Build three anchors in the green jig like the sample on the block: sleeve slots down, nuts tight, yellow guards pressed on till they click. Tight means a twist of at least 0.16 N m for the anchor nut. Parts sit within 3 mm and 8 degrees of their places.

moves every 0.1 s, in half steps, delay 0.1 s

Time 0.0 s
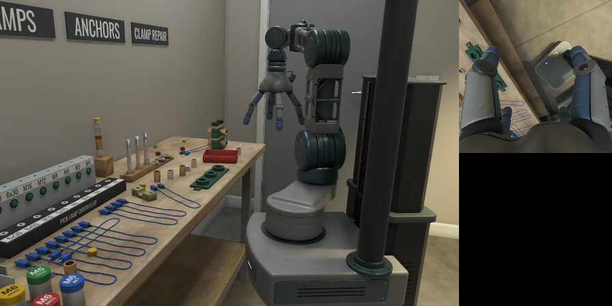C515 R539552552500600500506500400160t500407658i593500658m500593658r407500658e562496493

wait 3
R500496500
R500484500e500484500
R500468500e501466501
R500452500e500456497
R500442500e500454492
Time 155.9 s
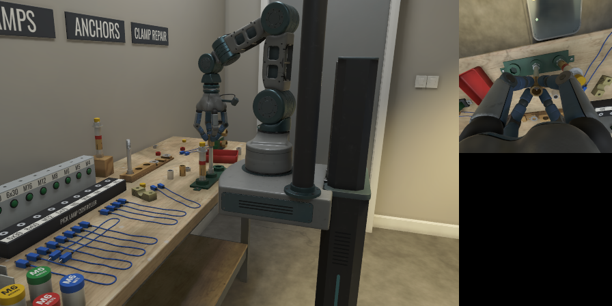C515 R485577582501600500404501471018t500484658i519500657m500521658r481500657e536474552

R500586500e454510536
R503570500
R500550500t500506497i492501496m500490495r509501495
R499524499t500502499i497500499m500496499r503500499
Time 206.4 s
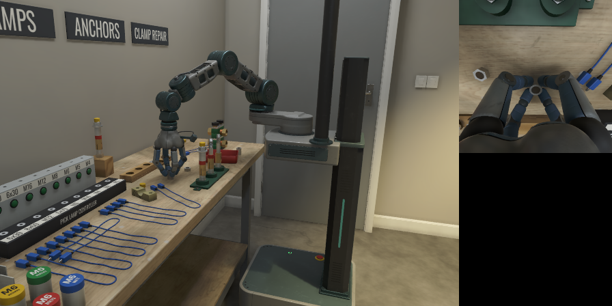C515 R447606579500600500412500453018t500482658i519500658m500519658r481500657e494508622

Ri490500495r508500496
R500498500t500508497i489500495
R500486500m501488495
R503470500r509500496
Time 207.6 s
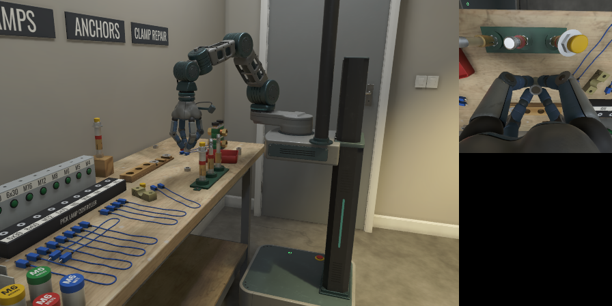C515 R466576581499600500412499453018t500482658i519500657m500519658r482500657e512488633

R572428508
R568432507
R558446506
R545466505
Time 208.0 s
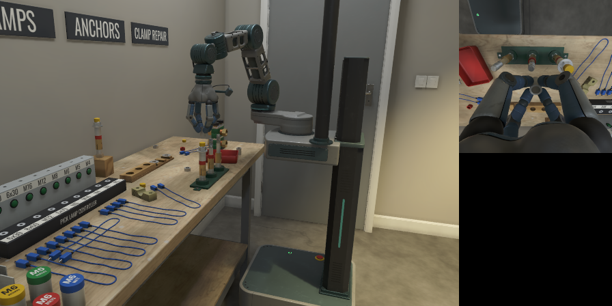C515 R480562582499600500412499453018t500482658i519500657m500519658r482500657e521481640

R528494502
R516516501m501486493e503506503
R506524500e501508499
R503518500e500506497
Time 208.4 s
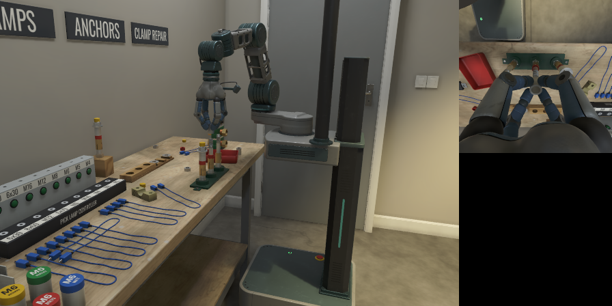C515 R485564582500600500412500453018t500482658i519500657m500519658r482500657e523482641

R501508499m501486493r510500495e500502500
R500504500m501486493
Rm501486493
Rm501486493
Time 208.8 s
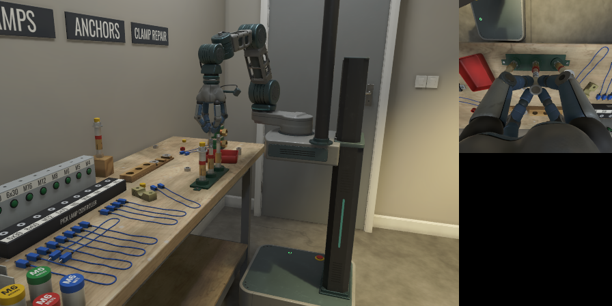C515 R485565582500600500412500453018t500482658i519500657m500519658r481500657e523482640

Rm501486493
Rm502486493
Rm502486493
R500504500m502486493
R500510500m502486493
R500514500m502486493
R500516500m502486493
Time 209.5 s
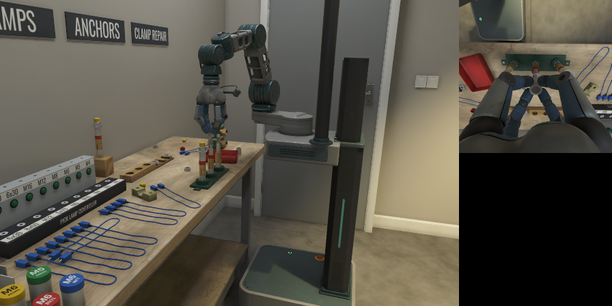C515 R485567582500600500412500453018t500482658i519500657m500519658r481500657e523482640

R500520500m502486493
R499526501m502486493
R499538501m502486493
R500554500m502486493
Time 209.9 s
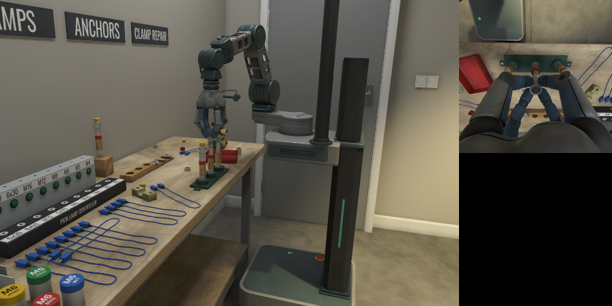C515 R485572582500600500412500453018t500482658i519500657m500519658r481500657e522483639

R500556500m502486493
R500548500m502486493
R500530500t500504498i493500497m501493497r505500498
Rt500501500i501500500m500501500r501500500
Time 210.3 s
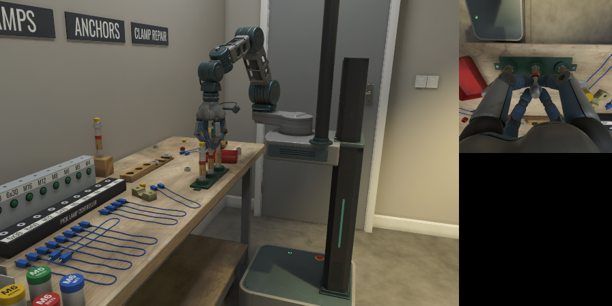C515 R485582582500600500412500453018t500482658i519500657m500519658r481500657e520486636

Rt500498500i502500500m500502500r498500500
Rt500496500i504500500m500504500r496500500
Rt500489499i510500499m500510499r489500499
Rt500489499r489500500
